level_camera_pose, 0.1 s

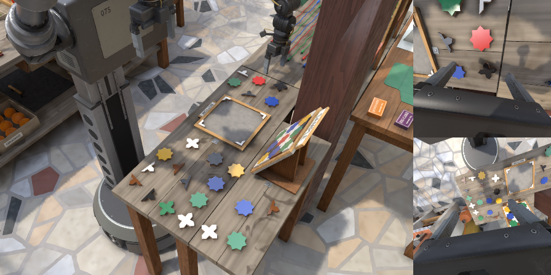R -138 547 830, 0 100 0, 63 0 78, 110. L 304 977 1287, -8 99 -15, 73 16 66, 110. Base. Camera 1879, 0 75 66, 100 0 0
R465637457500600500563500578110 L576744572492599485573516566110 B500500500

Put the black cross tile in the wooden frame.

L578746569493599490580511559110
